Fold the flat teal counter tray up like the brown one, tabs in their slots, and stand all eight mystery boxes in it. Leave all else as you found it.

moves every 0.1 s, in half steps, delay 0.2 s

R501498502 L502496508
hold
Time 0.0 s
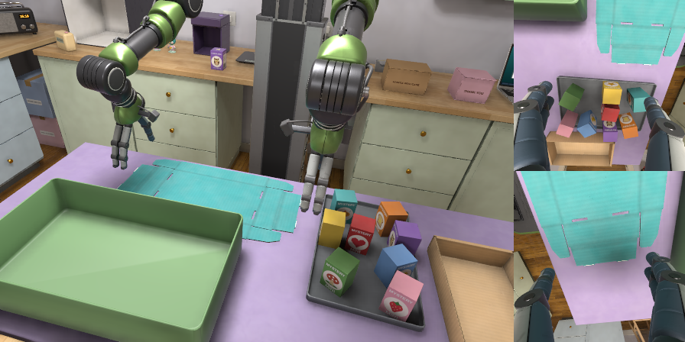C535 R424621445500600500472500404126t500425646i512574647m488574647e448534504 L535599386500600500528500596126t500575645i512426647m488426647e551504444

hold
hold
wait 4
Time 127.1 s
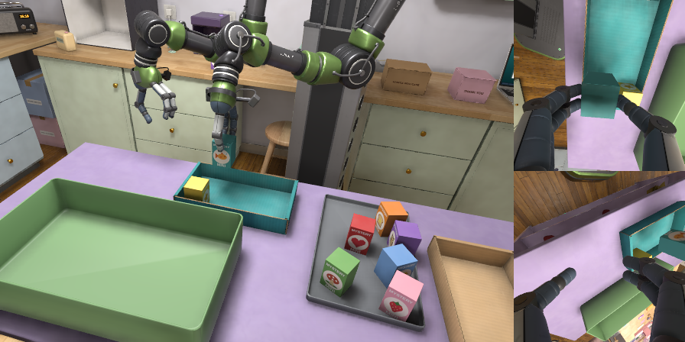C535 R433609471528589463582458461065t500458641i512540642m488540642e496575538 L481606437501600500479500402043t500530645i512470647m488470646e565567481

hold
hold
hold
hold
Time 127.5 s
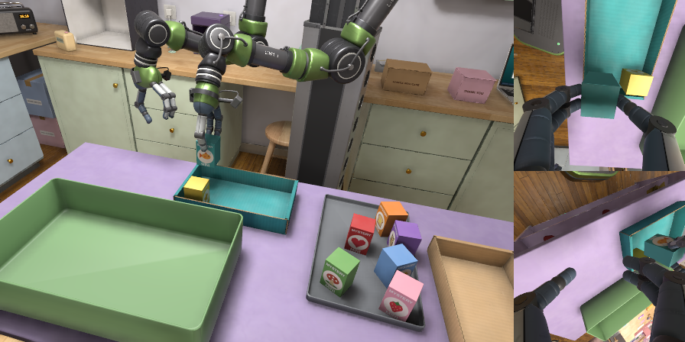C535 R433609471528589463582458461065t500458641i512540642m488540642e496575538 L473609440500600499477500403043t500530645i512470647m488470646e559564481

L503526501
L503550501503502501500
L505570502
L505576502
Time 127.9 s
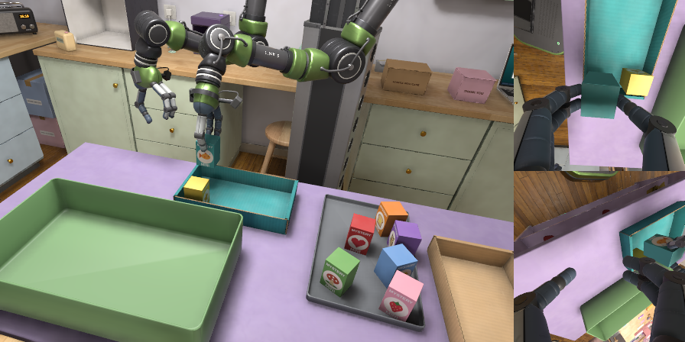C535 R433609471528589463582458461065t500458641i512540642m488540642e496575538 L473609440500600499477499403043t500530645i512470647m488470646e560564481

L505574502500500500500
L503568501
L503556501
L503542501
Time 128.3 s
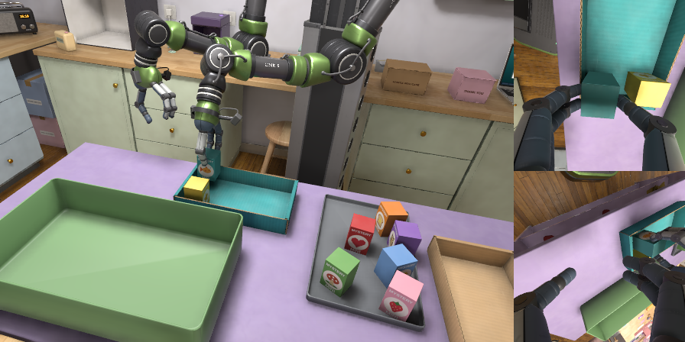C535 R433609471528589463582458461065t500458641i512540642m488540642e496575538 L473623440500600501477501403043t500530645i512470647m488470646e560565481

L503524501
hold
hold
hold
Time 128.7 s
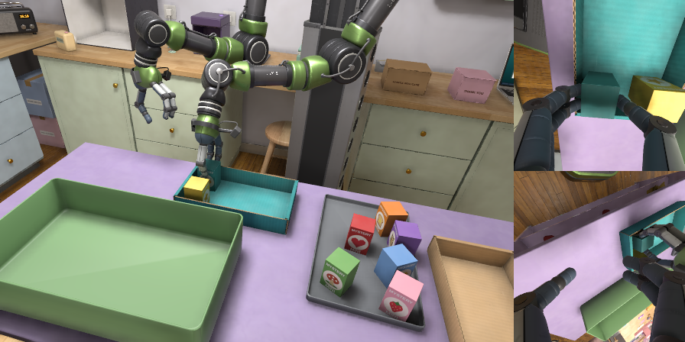C535 R433609471528589463582458461065t500458641i512540642m488540642e496575538 L473629440500600500477500403043t500530645i512470647m488470646e560565481

hold
Lt500496499i500504499m500503499
L504502503t500501500i500501500m500501500
Lt500502500i500499500m500499500
L503496501t500503500i500497500m500497500
L503480501t500503500i500496500m500496500
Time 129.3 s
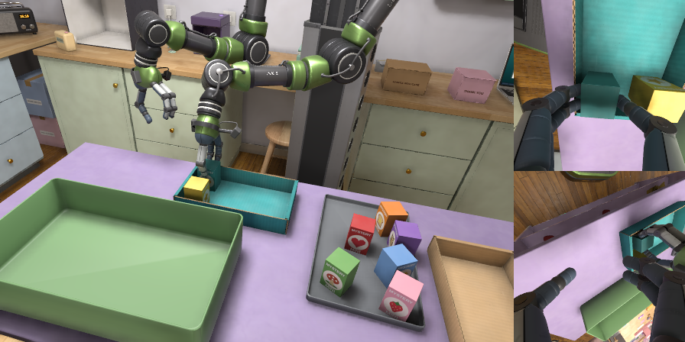C535 R433609471528589463582458461065t500458641i512540642m488540642e496575538 L473629440500600500477500403045t500531645i512469647m488469646e560565481

L506460499t500508500i500492500m500492500
L522434490500492500500t500513500i500487500m500487500
L545420478500482500500
L581434456500464500500
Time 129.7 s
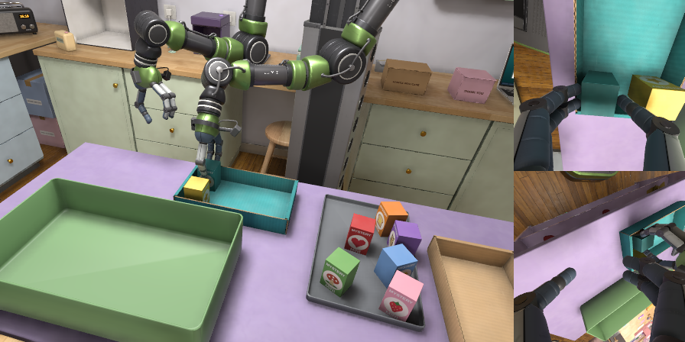C535 R433609471528589463582458461065t500458641i512540642m488540642e496575538 L473627440500600500477500403052t500535645i512466647m488466646e560565481

L613460436500450500500m500497500
L637484425500440500500
L647494418500436500500
L648498417499434498500
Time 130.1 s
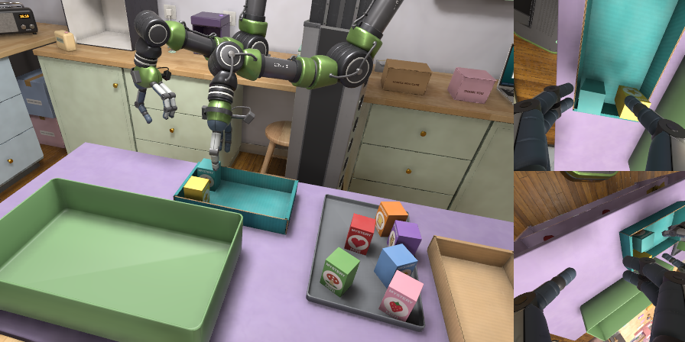C535 R433609471528589463582458461065t500458641i512540642m488540642e496575538 L486616433499600500497500400074t500546645i512455647m488455646e569569481

L650500416501434497500
L649500419501434497500
L651500418499434498500
L651500418499434498500
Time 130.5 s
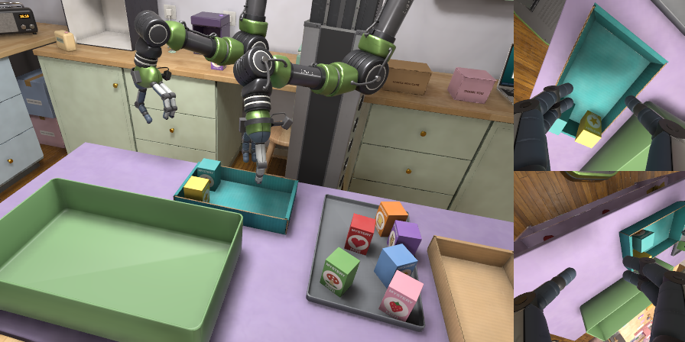C535 R434609471528589463582458461065t500458641i512540642m488540642e496575538 L510616420499600501532501405074t500546645i512455647m488455646e579571479

L650498416499434498500
L650498416499434498500
L648498417499434498500
L647500418499434498500
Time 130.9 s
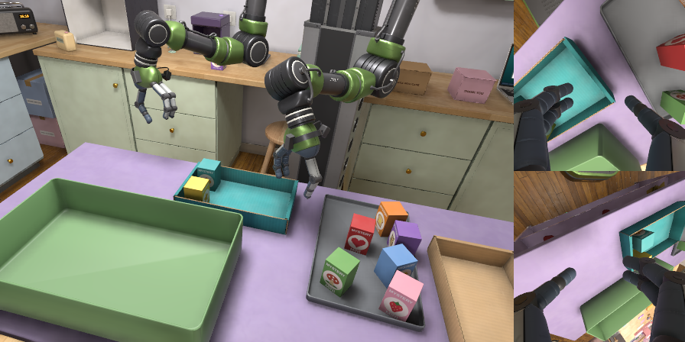C535 R434609471528589463582458461065t500458641i512540642m488540642e496575538 L534616406499600501564501423074t500546645i512455647m488455646e586573478

L641504423499436498500
L618516436499448498500
L588526452499462498500
L554524473499478498500
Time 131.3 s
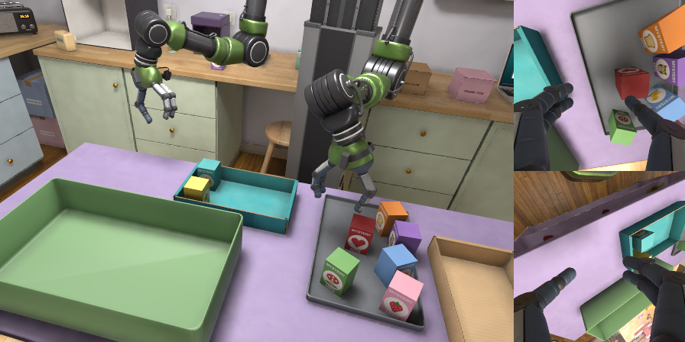C535 R434609471528589463582458461065t500458641i512540642m488540642e496575538 L557616393499600500587501451074t500546645i512455647m488455646e589572473

L527514487499488498500
hold
hold
hold
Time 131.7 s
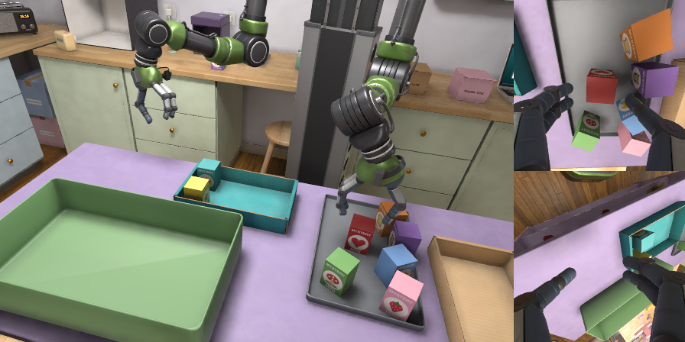C535 R434609471528589463582458461065t500458641i512540642m488540642e496575538 L565620389500600500593500463074t500546645i512455647m488455646e590572471

L499516503t500495500i500504500m500505500
L500532504t500494500i500505500
L500544504m500505500
L502544504t500495500i500505500m500505500
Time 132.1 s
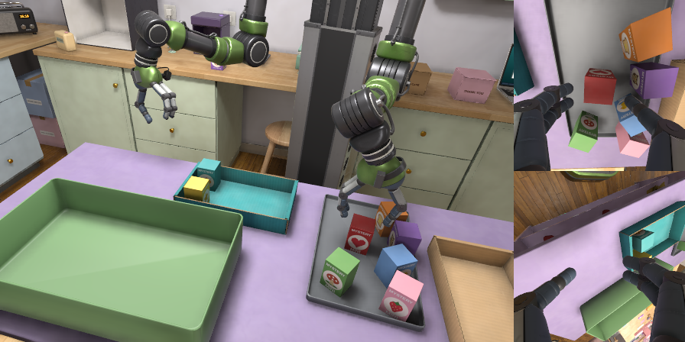C535 R434609471528589463582458461065t500458641i512540642m488540642e496575538 L565622389500600500593500464068t500543645i512457647m488458646e590572471

L501532502t500495500i500505500m500505500
L501518502t500495500i500505500m500505500
Lt500495500i500505500m500505500
Lt500495500i500505500m500505500
